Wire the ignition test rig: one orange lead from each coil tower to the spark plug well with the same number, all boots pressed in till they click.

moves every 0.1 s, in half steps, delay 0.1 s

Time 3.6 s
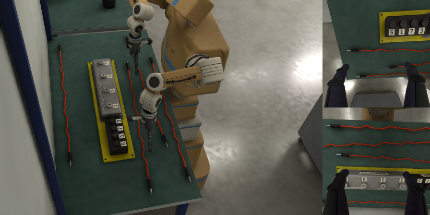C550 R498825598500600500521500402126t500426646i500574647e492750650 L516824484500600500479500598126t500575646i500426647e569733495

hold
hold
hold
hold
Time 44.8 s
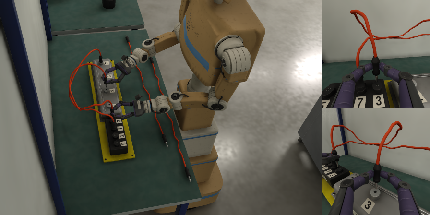C550 R466843580430513430429500570011t500488644i500515646e563812646 L477843529402512485485500599011t500513645i500486645e597810529

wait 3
Rt500529484i500454465
Le496502487
Le493504477
R502500499 L502500499
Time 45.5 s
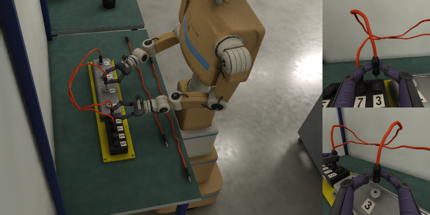C550 R466843580430513430429500570011t500488645i500515646e563812646 L477843529402512485485500599011t500513645i500486645e596811527

R502504499 L503504501
R502508499 L503508501
R504510498 L501510502
R502508499 L501508502
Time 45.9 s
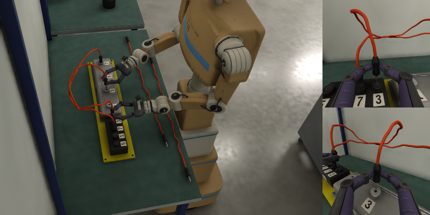C550 R466845580430513430429500570011t500488645i500515646e562812646 L477845529402512485485500599011t500513645i500486645e595811527

R502510499 L503510501
R503510501 L503512501
R503512501 L502514499
R502516499 L502514499
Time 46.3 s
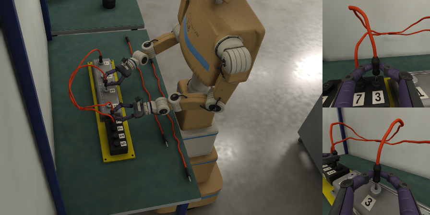C550 R466848580430512429429500570011t500488645i500515646e561811646 L477848529402512485485500599011t500513645i500486645e594811527

R502520499 L502518499
R503522501 L502522499
R503528501 L502528499
R502528499 L500528500
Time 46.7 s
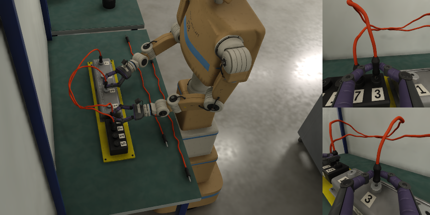C550 R466851580430511429429500570011t500488645i500515646e558811646 L477851530402511485485500599011t500513645i500486645e591810528

R503530501 L502528499i500544470e480498496
R501532502t500531481i500455468 L504532498e483498493
R500526500 L502528499e485498496
R502522499 L502522499
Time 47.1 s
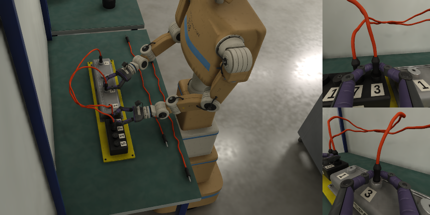C550 R466854580430510429429500570011t500488644i500515646e555811646 L477854530402510484484500599011t500513645i500486645e587810527

hold
R500518500 L502516499
R500508500 L502508499
R500500500 L502500499
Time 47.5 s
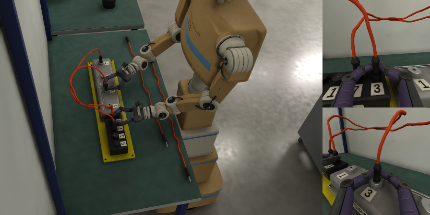C550 R466854580430510429429499570011t500488644i500515646e555811646 L477854530402510484484500599011t500513645i500486645e587810527

R500496500 L502494499
R500494500 L502492499
hold
R502494499
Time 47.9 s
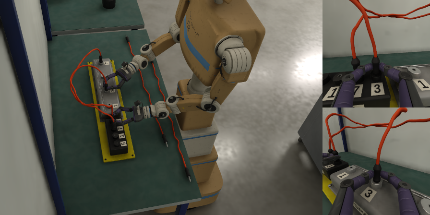C550 R466854580430513429429500570011t500488644i500515646e557811646 L477854530402513485484500599011t500513645i500486645e589810527

hold
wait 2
Rt500516492i500474487 Lt500483492i500525488
Rt500499500i500499500 Lt500499500i500501500
Rt500498500i500502500 Lt500502500i500498500
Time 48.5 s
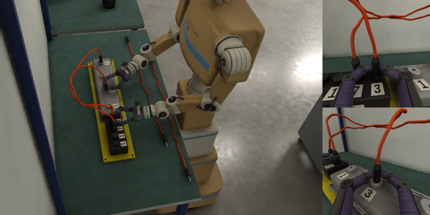C550 R466854580430513430429500570013t500487644i500516647e558811646 L477854529402512484484500599013t500515646i500485646e590810527

Rt500496500i500503500 Lt500503500i500496500
R502496499t500492500i500506499 L502496499t500504500i500496500
R503498501t500491501i500507500 Lt500503500i500497500
Ri500505500 Li500497500
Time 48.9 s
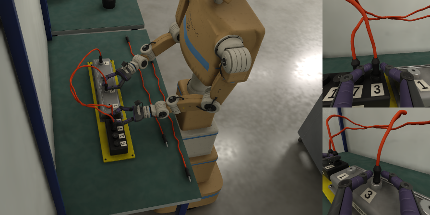C550 R466853580430512429429500570027t500479645i500522646e558811646 L477853530402512485484500599020t500519646i500483646e590810527

Rt500497501i500502500 Li500496500
hold
Li500495501
hold
Li500495501
R505496502 L505496497i500495501
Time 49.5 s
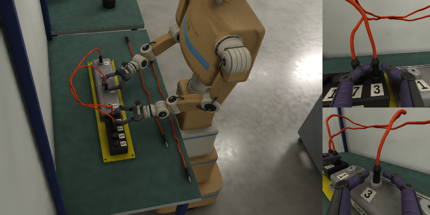C550 R466853580430513430429500570032t500476646i500524646e558811646 L477853530402512485484500599021t500519646i500482645e590810527

R507494505 L511494499
R516490515 L522490500i500495501
R526484523 L538486504
R534480530503500501500 L546482507499502498500t500504500
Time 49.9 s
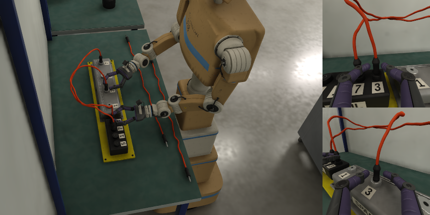C550 R470851584430513430429500570032t500476646i500524646e562812648 L483851530402513485485500599026t500519646i500477646e595811526

R536480534510502502500 L547482506495502494500
R529484533523506502500 L542486504489504487500
R518490529537508502500 L529494501484508481500t500502500
R511496528547510502500 L520500499479512475500e521502465
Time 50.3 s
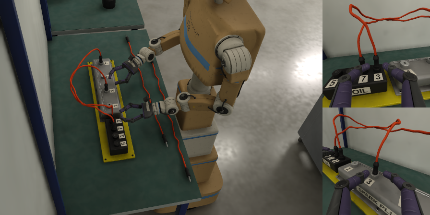C550 R474849590428523435431488572032t500476646i500524646e574811651 L490849531403520487488508599030t500523646i500477646e605811522

R508500531550508498500 L518504500477514471500e514500464
R512502539550504494500i500499500 L522508500478514468500
R515504546548500488500 L529512500477516467500
R518508551548496484500 L530514499476518465500
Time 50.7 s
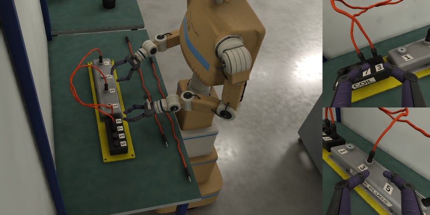C550 R477851600429551452431464563031t500476646i500523646e581810651 L495853531410543492506528596031t500524646i500477646e608811516

R517512554547494482500 L532514498478520464500
R517516558546492480500 L534514497480524463500
R516520566544488477500 L538514495480526463500
R513522574544488477500 L541514493480526463500
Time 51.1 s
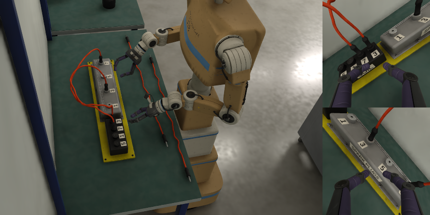C550 R481856613441574468421457544031t500476646i500523646e579810655 L503857530424565499531538587031t500524646i500477646e609810509

R508522585546488476500 L543514493480526463500
R502520597546488476500 L547514491479526461500
R496518606546488476500 L549514487479528461500
R493514614544486477500 L552512484479528461500
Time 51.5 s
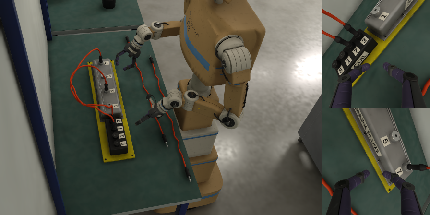C550 R481861634457590490411460522031t500476646i500523646e571811662 L513861528444583500557538572031t500524646i500477646e608810503

R493510619542486476500 L555510480479526461500
R494508621539484475500 L555508480480526463500
R495506624536480474500 L555508480480526463500
R501506626529478473500 L552506479483526464500
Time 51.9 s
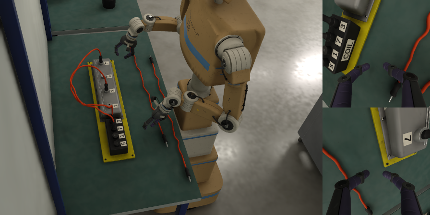C550 R481863657472596509404471504031t500476646i500523646e563811663 L524863524464593496577531556031t500524646i500477646e606809498

R507506625523476469500 L550504478484526466500
R513504625514474469500 L550504480486524467500
R518502620507474472500 L545504478489524468500
R522502605500478478500 L540502481493522472500
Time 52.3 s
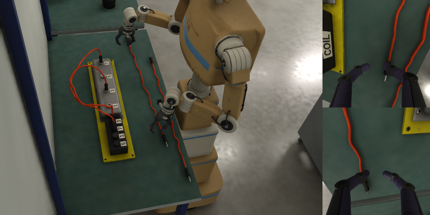C550 R484865686492598515402494481031t500476646i500523646e553810663 L536864519489599491592514536031t500524646i500477646e605809500

R522500592496482482500 L536502483495518476500
R517496567494486487500 L527502487496512482500
R510496540495492494500 L517502490497508488500
R506496522497496499500 L510500493499504494500
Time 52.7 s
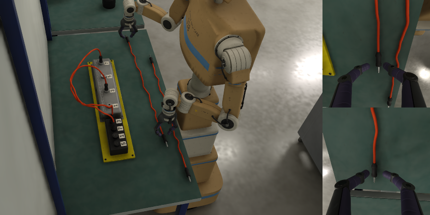C550 R487865699498599510404501473031t500476646i500523646e546808666 L540865517499599489596504527031t500524646i500477646e605810502

R503496507500498500500
hold
hold
hold
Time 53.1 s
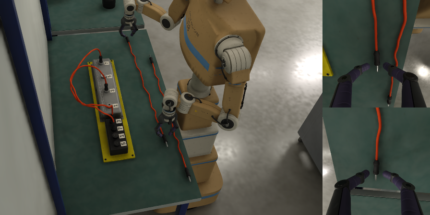C550 R488865700498599510404501472031t500476646i500523646e546808666 L541865516500599489596503527031t500524646i500477646e605810502

R501504502 L503506501
R501512502 L503514501
R501524502 L504524503
R502530504t500504500i500496500 L505532502500498500500t500496500i500504500
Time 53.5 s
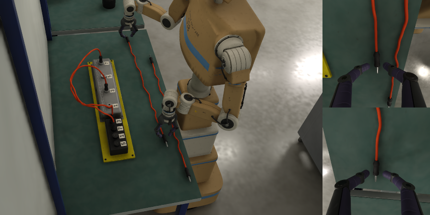C550 R487868700498599510404501472031t500476646i500523646e547807669 L541868517500599489596503527031t500524646i500477646e606810502

R502530504 L504532500
R503524501t500504500i500496500 L504526498t500496500i500504500
R504514498t500504500i500496500 L502516499t500496500i500504500
R504506498t500504500i500496500 L502508499t500496500i500504500
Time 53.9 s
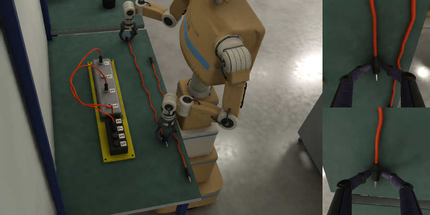C550 R487874701498599510404501472020t500482646i500518646e548806673 L541874517500599489596503528021t500519646i500482646e606810504

Rt500504500i500496500 Lt500496500i500504500
R502500499t500504500 Lt500496500i500505500
Rt500505500i500495500 Lt500496500i500505500
Rt500499500 Lt500495500i500500501
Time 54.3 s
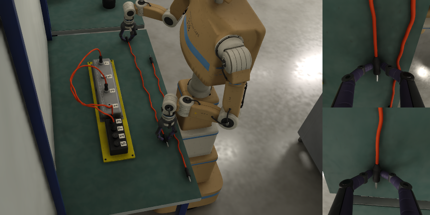C550 R487874701498599510404501472016t500485646i500517647e548806673 L542874517501599489596502528016t500518646i500486647e606810504

Rt500506498i500491497 Lt500494498i500508497
Rt500519491i500473487 Lt500481492i500527486
Rt500530482i500459473 Lt500470483i500541472
Rt500531481i500456469 Lt500466480i500543469
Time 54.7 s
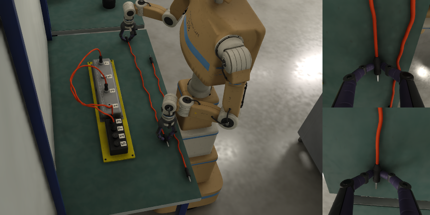C550 R487874701498599510404501472011t500488645i500516646e548806673 L542874517501599489596502528011t500517646i500489645e606810504

Ri500455469 Lt500466480
Lt500467481
Ri500455468
Rt500528483e495496513
Re491490527
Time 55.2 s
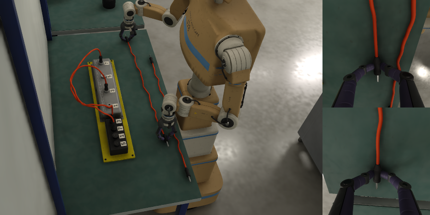C550 R487874701498599510404501472011t500488644i500516646e548806674 L541874517501599489596502528011t500516645i500489645e606810504

Re488484535
Re488480539
R504498498e487478542
Re486474545
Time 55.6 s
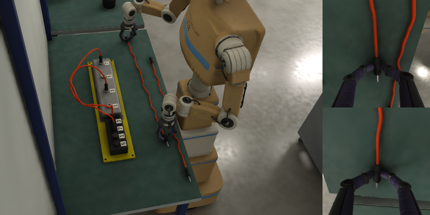C550 R487874701498599511404501472011t500488644i500516646e546802682 L541874517501599489596502528011t500516645i500489645e606810504

Re487472546
Re486470545
Re486468545
Re485464543
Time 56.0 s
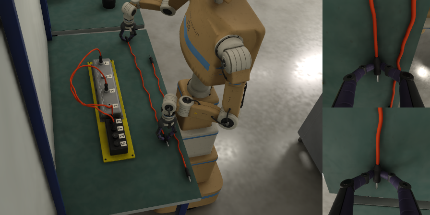C550 R487874701498599511404501472011t500488644i500516646e543796691 L541874517501599489596503528011t500516645i500489645e606810504

Re486462540
Re484464536
R504496498e483466530 L501498497
R504488498e490476520 L501492497
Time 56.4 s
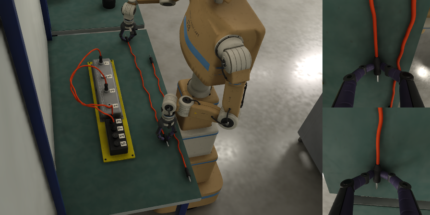C550 R487874701498599511404501472011t500488644i500516646e540789699 L541874517501599489596503528011t500516645i500489645e606810504

R503478496503500501500e498484514 L501482497500500504500
R500462496512504507500 L505474497502502514500
R498450487521506516500 L507470497506506526500
R497446470525504528500 L506468499508510536500
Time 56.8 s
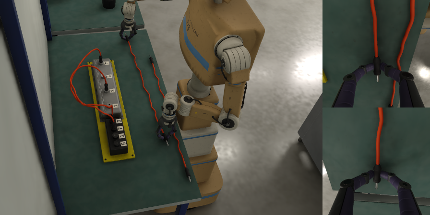C550 R487868700493598519403498474011t500488644i500516646e542787701 L541870517490599491596512526011t500516645i500489645e612809501

R494448454518500538500 L504466500508510545500
R491454449506494544500 L501464502510504548500
R488458452495490545500e577476541 L498464501513502549500e565458451
R481462465487488546500e573452551 L493464499514498547500e556458460
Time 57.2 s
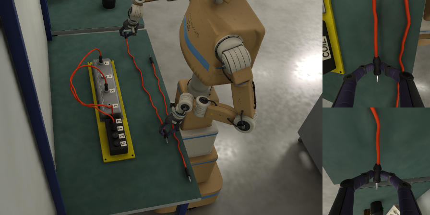C550 R484859692468591526407475472011t500488644i500516646e555786707 L540863517462593498590537524011t500516645i500489645e627802492

R474464477482488546500e562440550 L488468497515494544500e547464473
R468464489478488546500e553450537 L482472495517492541500
R469468495473492546500e552470520 L479476493520490537500
R471472496467496542500e551490504 L476478492523490533500
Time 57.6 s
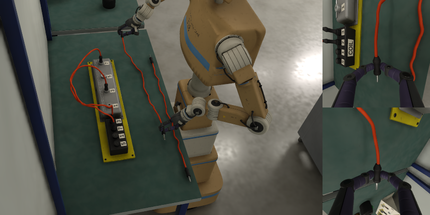C550 R477852687437577508424441473011t500488644i500516646e566777714 L536856517434575506572561535011t500516645i500489645e634795487

R480476492463500538500e548506494 L476482492523492529500
R487482482460502532500e542516486 L474484492525494524500
R494488474456504528500e535522481 L474486492526494521500
R498494463452504521500 L472486493525494519500
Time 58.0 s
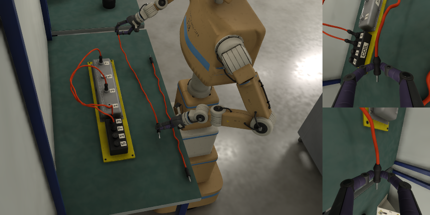C550 R474848683421560489440420495011t500488644i500516646e574779712 L530852516421560514558565550011t500516645i500489645e634793483

R502496454451502514500 L472486493526496516500
R505496446452502510500 L472488492524496513500
R509498440451502508500t500528484i500455467 L473490491523496511500
R512500432449500505500 L472488492525496510500
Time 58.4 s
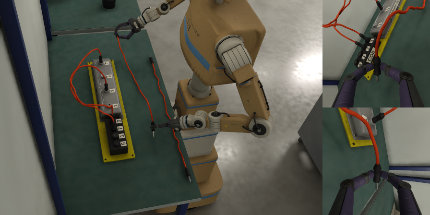C550 R474848671416546471447419526011t500488644i500516646e579785706 L523850515415548521549560563011t500516645i500489645e631794481

R511500426451498499500 L472488492524498508500
R512500419449496496500 L471490490524498508500
R513498412451494495500 L470490488524498508500
R515498402452494492500 L466488490526498508500
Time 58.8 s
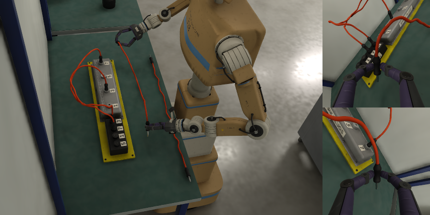C550 R477848654418534454445435552011t500488644i500515646e580792699 L517847513412539527544551574011t500516645i500489645e627795480

R514494396451492490500 L467486491525498506500
R514494387455488489500 L464486491525498506500
R513492380456486488500 L461488488525496506500
R513490374460484486500 L459488489526496503500
